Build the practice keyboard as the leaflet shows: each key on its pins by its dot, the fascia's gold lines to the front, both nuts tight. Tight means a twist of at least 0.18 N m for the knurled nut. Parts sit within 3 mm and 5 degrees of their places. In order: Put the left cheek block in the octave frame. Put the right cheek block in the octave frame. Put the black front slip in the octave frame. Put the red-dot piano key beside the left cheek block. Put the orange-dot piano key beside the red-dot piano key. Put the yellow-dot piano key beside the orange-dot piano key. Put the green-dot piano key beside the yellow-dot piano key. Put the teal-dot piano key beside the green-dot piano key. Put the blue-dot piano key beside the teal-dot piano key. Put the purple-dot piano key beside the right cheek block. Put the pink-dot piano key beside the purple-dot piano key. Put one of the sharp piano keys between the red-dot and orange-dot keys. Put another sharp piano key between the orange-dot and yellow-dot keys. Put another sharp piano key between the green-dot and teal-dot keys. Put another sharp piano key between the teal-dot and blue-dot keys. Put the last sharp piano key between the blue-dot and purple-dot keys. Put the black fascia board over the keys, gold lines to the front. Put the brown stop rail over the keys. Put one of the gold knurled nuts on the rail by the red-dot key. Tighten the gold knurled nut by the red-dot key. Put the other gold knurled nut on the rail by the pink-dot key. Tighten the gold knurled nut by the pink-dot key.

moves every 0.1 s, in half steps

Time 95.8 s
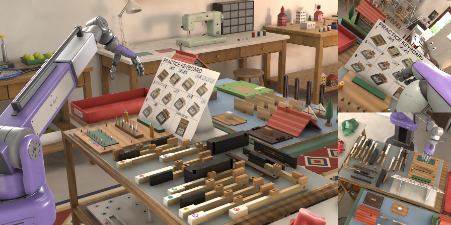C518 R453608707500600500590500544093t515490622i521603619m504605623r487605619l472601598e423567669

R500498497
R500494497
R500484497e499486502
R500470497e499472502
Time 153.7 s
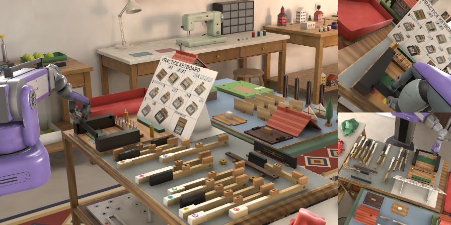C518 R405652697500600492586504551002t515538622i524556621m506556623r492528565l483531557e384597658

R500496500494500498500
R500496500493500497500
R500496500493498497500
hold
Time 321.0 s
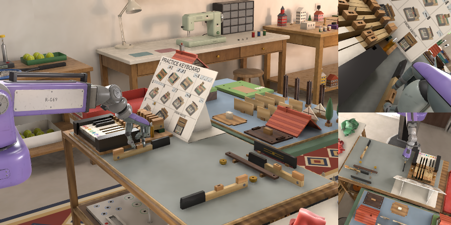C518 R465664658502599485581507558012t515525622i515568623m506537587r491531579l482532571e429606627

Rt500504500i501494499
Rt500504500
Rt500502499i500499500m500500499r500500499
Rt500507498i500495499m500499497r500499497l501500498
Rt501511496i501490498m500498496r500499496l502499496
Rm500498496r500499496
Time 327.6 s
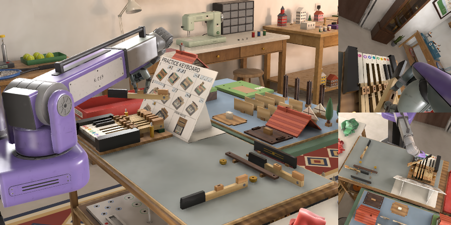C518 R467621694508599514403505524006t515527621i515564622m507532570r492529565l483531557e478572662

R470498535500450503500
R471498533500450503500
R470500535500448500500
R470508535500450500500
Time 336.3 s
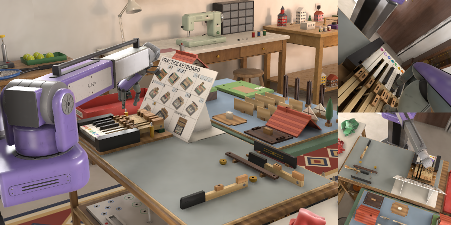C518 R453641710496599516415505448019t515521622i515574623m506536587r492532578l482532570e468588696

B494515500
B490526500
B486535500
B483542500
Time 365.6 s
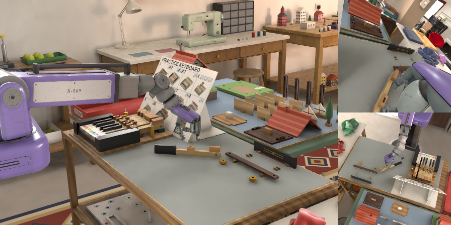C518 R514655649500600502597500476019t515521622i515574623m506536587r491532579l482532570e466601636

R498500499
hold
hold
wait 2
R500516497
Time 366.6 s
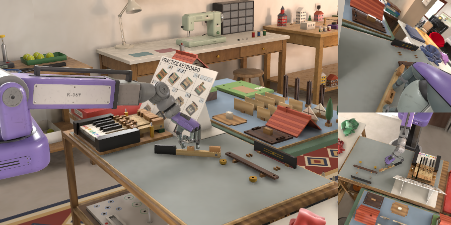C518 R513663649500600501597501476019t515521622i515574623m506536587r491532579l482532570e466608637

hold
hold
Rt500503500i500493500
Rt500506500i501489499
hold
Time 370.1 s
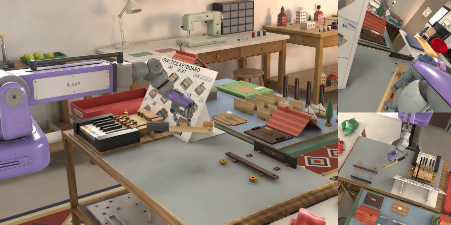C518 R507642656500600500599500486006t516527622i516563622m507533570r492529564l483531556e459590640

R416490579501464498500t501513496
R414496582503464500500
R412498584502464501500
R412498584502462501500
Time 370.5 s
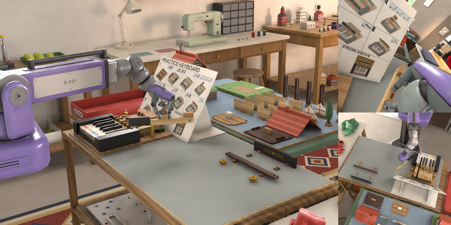C518 R491641671501600500600499509006t516527622i516563622m507533570r492529564l483531556e444589647

R415498580502462501500
R416500579502464501500
R420502577502466501500
R429506569502470501500
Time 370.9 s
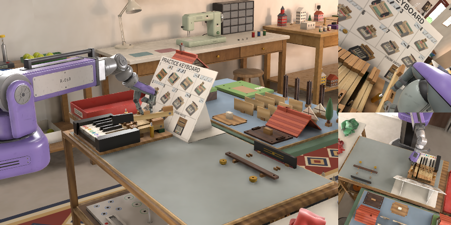C518 R471641691501600500592499538006t516527622i516563622m507533570r492529564l483531556e432590656

R442512556502474501500
R461524536502482501500
R482530516
R495520503502498501500
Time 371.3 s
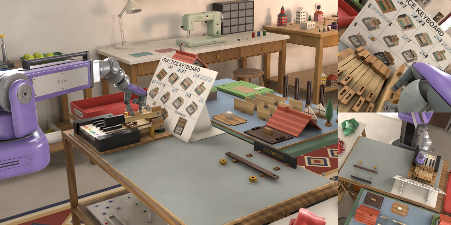C518 R462646699501600500587499550006t516527622i516563622m507533570r492529564l483531556e427593660

hold
hold
R500498497
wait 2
R500498497500498500500
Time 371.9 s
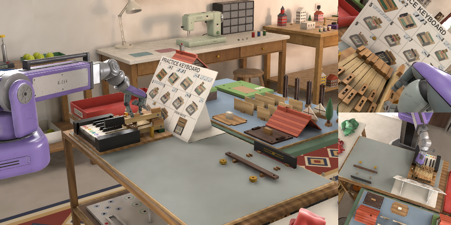C518 R462647700501600500587499550006t516527622i516563622m507533570r492529564l483531556e427594660

R500498497500496500500t500512497
R500498497500496500500
R500498497500496500500
R498496499500496500500
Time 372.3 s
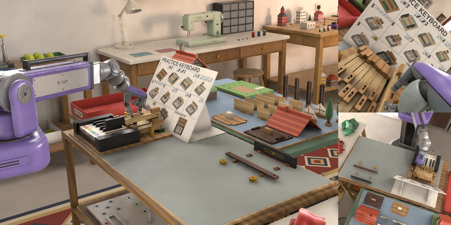C518 R462647699501600500585500552006t515527622i516563622m507533570r492529564l483531556e427594660

R498496499500496500500
hold
hold
R501498498
R501498498500502500500
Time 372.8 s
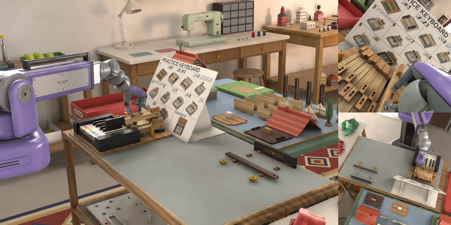C518 R461646700501600500584500554006t515527622i516563622m507533570r492529564l483531556e428594659

hold
R498498499500504500500
Rt501513496
hold
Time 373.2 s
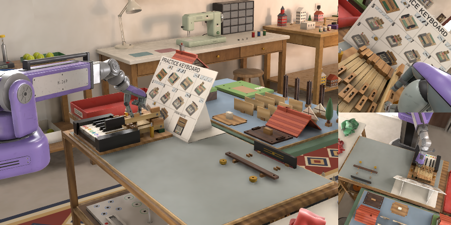C518 R461647700501600500585500552006t515527622i516563622m507533570r492529564l483531556e427594660

hold
R501500498
R501502498498502499500
R500504497
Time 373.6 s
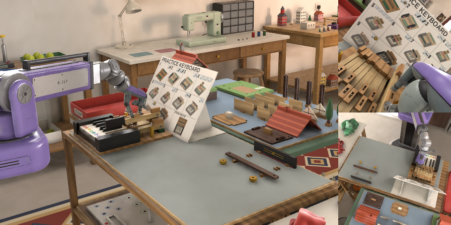C518 R461647700501600499586500552006t515527622i516563622m507533570r492529564l483531556e427594660

R500506497
R500508497
R501508498
R501508498
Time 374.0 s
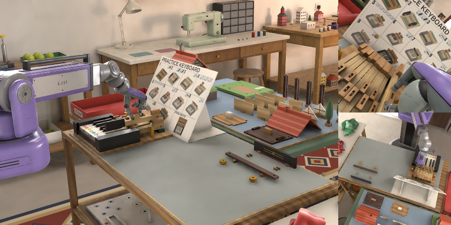C518 R461649700501600499586500551006t515527622i516563622m507533570r492529564l483531556e427596661

R500508497
R500512497
R501514498
R501498498
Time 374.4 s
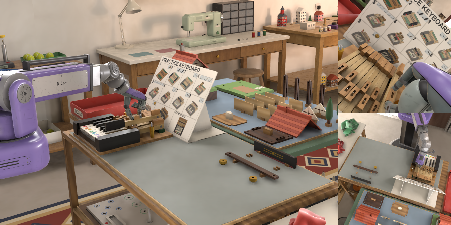C518 R461650700501600499586500551005t515528621i516564622m507533570r492529564l483531556e427597661

R503498497
hold
hold
hold
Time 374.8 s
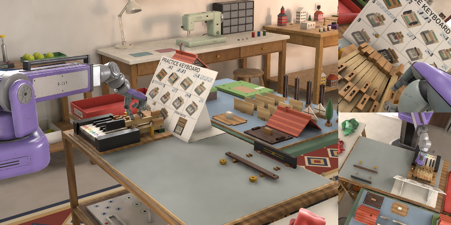C518 R462650700501600499586500551005t515527622i516563622m507533570r492529564l483531556e427597661

hold
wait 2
R497498497500502497500
R497500497498502496500
R500506497
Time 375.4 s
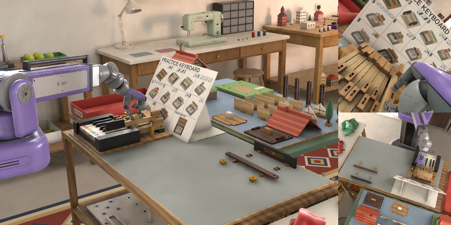C518 R461650700502600498586499551005t515527622i516563622m507533570r492529564l483531556e426597661

R500510497
R500510497
R500508497
R501508498
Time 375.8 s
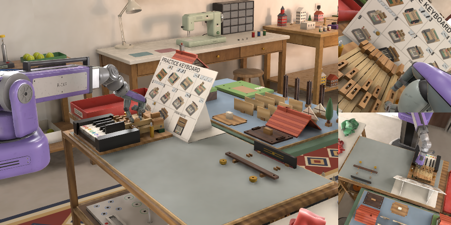C518 R461652699503600498586499551005t515527622i516563622m507533570r492529564l483531556e426599661

R501508498
R500508497
R500508497
R500508497
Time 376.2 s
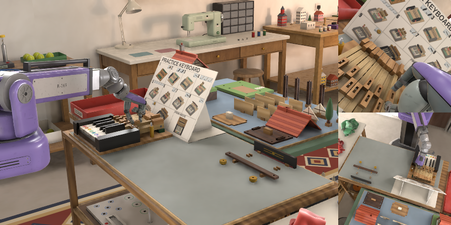C518 R461655699503600498586499550005t515527622i516563622m507533570r492529564l483531556e426601661

R501510498
R500510500
R500508497
R500508497
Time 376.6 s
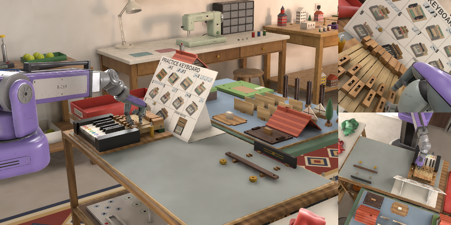C518 R461657700503600498586499551005t515527622i516563622m507533570r492529564l483531556e426603661

hold
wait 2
Rt501507498i501494499r500500499
Rt500501500i500499500r500500499
Rt500499500i500501500r499500500
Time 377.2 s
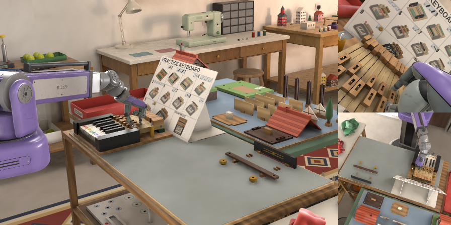C518 R461658700503600498586499551006t515527622i516564623m507533570r492529564l483531556e426603661

Rr499500500
Rt500499500i500501500r500500499
Rt500499500i500501500r500500499
Rt500495500i500505501
Rt500491500i499511500m500500506r500500504l500499505
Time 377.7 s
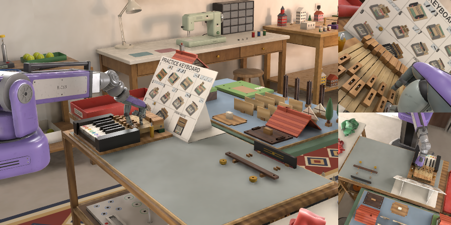C518 R461658700503600498586499551011t515524622i516568623m507533570r492528564l483531556e426603661

Rt500489500i499509500m500501506r499502509l499500509
Rt500491500m500502508r499502509l500500508
Rt500494500m500501505r500501505l500501508
Rm500500507r500501503l500501505
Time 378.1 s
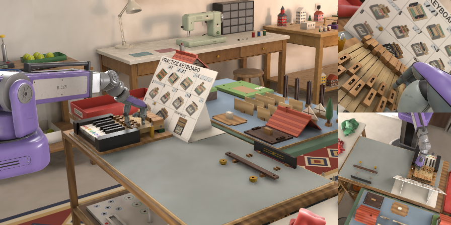C518 R461658700503600498586499551025t515515622i515575623m507534579r492530574l483531566e426603661

Rm500501507r500501503l500502505
Rt500499500r500501503
Rt499500500
Rt500501500m499501502r500500501l500500502
Rm499501502
Rt500502500l500500501
Rt500502500m500501501
Rt500503500
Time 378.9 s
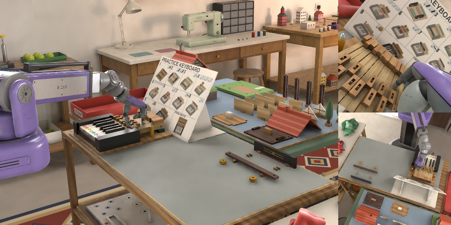C518 R461658700503600498586499551025t515516622i515575623m506536587r492531578l482532570e426603661

hold
hold
Rt500502500
hold
hold
Rt500502500
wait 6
Rt499501501
hold
hold
hold
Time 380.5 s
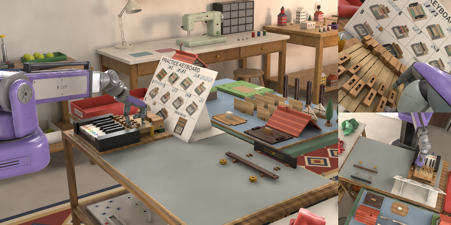C518 R461657700503600498586499551022t515518623i515575623m506536587r492531578l482532570e426603661

R501492498
R503474497t500500499
R517460485t500505499i500498500
R547458464t500507499i500496500
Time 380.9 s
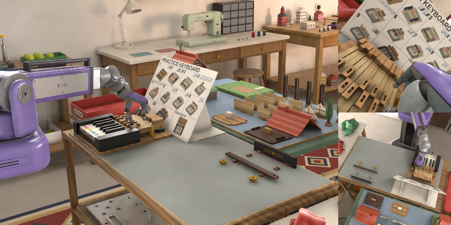C518 R464652698503600498586499551019t515521622i515575623m506536587r492531578l482532570e427599660

R577468446502500501500t500505500
R594482434t500504500i500496500
R600492429t500503500i500496500
R602496430500498500500t500504500i500496500
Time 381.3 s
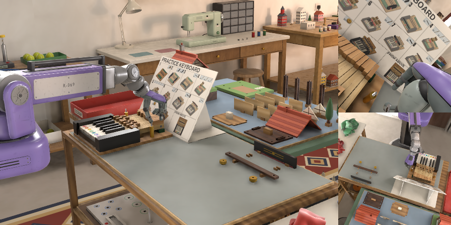C518 R484649684502600499586499551012t515526622i515569623m506536587r492531578l482532570e443596650

R602498430t500501500i500499500
R605498430t500506498i500494499m500499499r500500498l500500499
R606498431t500499500i500499500m500501500r500500499l500500501
R607498434501500498500t500504499i500494499m500500499r500500499l501500500
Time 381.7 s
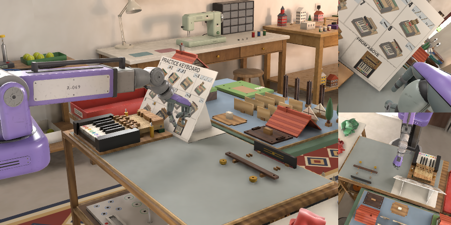C518 R504649671501600499586500552006t515530621i515565623m506536586r492531578l482532570e462596639

R607498437t501507499i501492499m500499496r500499496l501500497
R610498440500500500500t500499500i500501500m500500501r499500500l500501501
R612498441t500497501r500500501
R609498444l500501502
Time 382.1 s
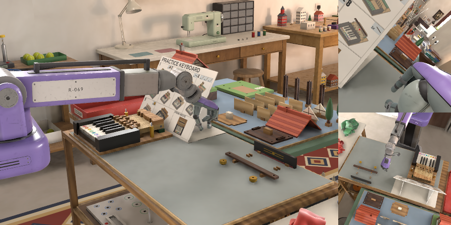C518 R531648657500600499585500552006t515530621i515565623m506536587r491531578l481532570e484596629

R609498447m500500501l501500501
R614500448500500500500
R614500450
R616498452501500498500
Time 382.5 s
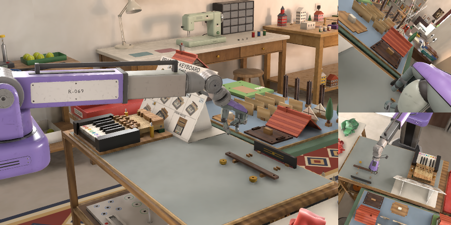C518 R555649647500600499585501552008t515528622i515566623m506536587r492531578l482532570e507596621

R614496453501500498500
R610498455
R603502457
R594506463
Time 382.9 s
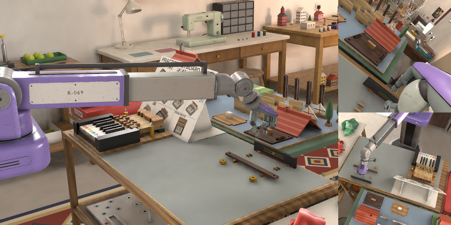C518 R579649637499600500585501553008t515528622i515566623m506536587r492531579l482532570e531597614

R573514469501500498500
R543526481
R518526491
R504514498
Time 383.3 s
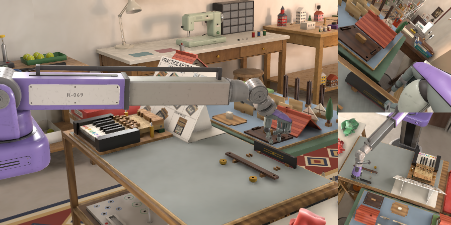C518 R588654634500600500585500553008t515528622i515566623m506536587r492531579l482532570e541601610

hold
hold
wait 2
R497498500
hold
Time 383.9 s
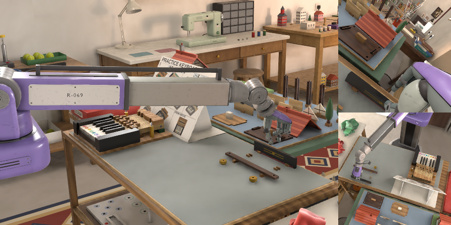C518 R587655634500600500585500553008t515528622i515566623m506536587r492531579l482532570e541602610

R497498500
hold
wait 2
R498514499
R498532499500498500500
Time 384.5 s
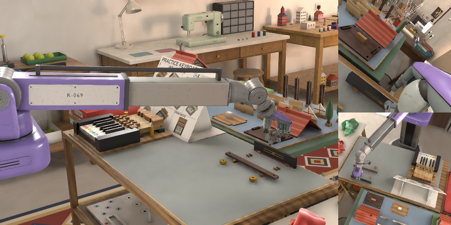C518 R587656635500600500585500553008t515528622i515566623m506536587r492531579l482532570e541603611

R498540499
R498538499
R498522499
R498506499
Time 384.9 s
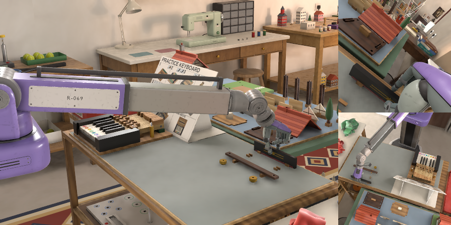C518 R587663635500600500585500553008t515528622i515566623m506536587r492531579l482532570e542610611

hold
Rt500504500i501496499
Rt500505500i501495499
Rt500505500i500497500
